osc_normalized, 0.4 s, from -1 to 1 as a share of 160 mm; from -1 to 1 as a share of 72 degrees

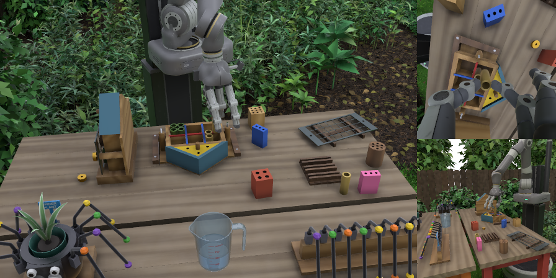R 446 -53 158, 7 -1 -100, 99 -7 7, 19, tips 0 -24 175, 30 95 177, 0 19 177, -30 95 176. Base. Camera 1534 -568 863, -76 34 -56, 43 90 -4

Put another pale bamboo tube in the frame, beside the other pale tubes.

[0.000, 0.002, -0.088, 0.002, 0.010, -0.008, 0.95, 0.000, 0.000, 0.000, 0.000, 0.000, 0.000, 0.000, 0.000, 0.000, 0.000, 0.000, 0.000, 0.000, 0.000, 0.000]
